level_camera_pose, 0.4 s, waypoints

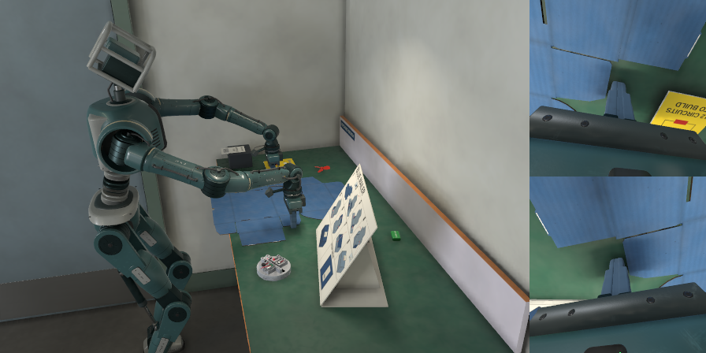R 55 929 1575, 0 100 -1, -15 1 99, 0. L -13 930 2010, 0 100 1, -15 -1 99, 0. Base. Camera 944, -2 42 91, 100 6 0
R514732644500600499485501599000 L497732752500600501485499599000 B500500500

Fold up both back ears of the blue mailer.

R513734644500600499485501599000 L497734752500600501484499599000
